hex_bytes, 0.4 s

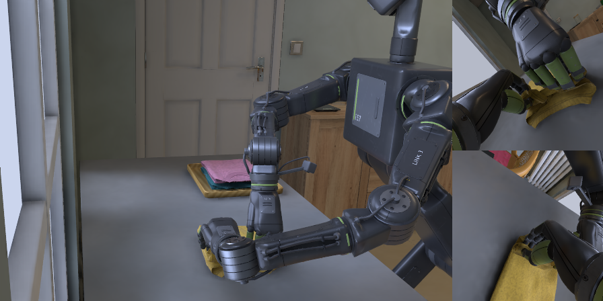R 118 509 1018, -1 94 33, 7 33 -94, 4, tips 15 39 123, 21 58 125, 4 58 124, -13 55 121, -28 57 110. L 13 508 998, -13 78 61, 18 62 -76, 1, tips 16 -41 123, 22 -58 125, 4 -57 125, -13 -52 122, -28 -54 109. Base. Camera 1331, 1 27 96, 100 -4 0

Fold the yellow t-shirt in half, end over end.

80C82B8037CB8057FDA367ED6A38437FC8FB82A7FE8A880D8008AC7FA8028CD8007FB82E7F377380A7F7A377E697383F8016E082C7FB71681F80C7468017FF71A800800800800
